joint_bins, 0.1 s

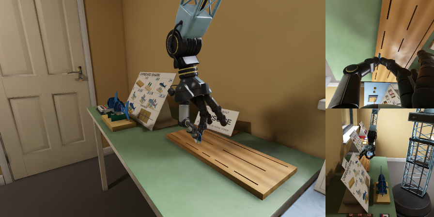R joints 82 83 39 111 66 -49 -97, 404 -415 91, -7 -17 -98, 73 -68 7, 0, tips 0 -12 175, 30 106 170, 0 8 177, -30 105 171. Torso joints 818. Camera -100 -380 298, 96 15 -25, 15 -99 -2

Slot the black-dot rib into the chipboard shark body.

121 127 130 134 123 126 125 0 128 128 128 128 126 128 128 128 128 128 127 128 130
